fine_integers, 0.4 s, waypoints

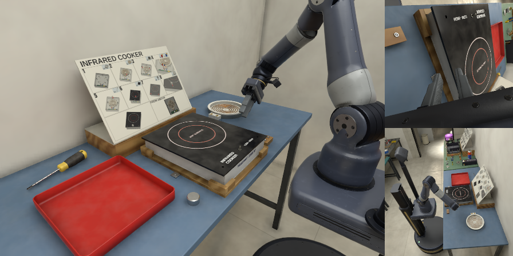R 427 -41 104, 0 73 -68, 0 68 73, 26. Base. Camera 43 746 466, 56 -69 -45, -78 -63 0
42728,-4051,10432,9,28784,12543,2568,0,0,0

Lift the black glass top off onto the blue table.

47135,-2615,10178,10,25782,17787,2568,1,-4,-1
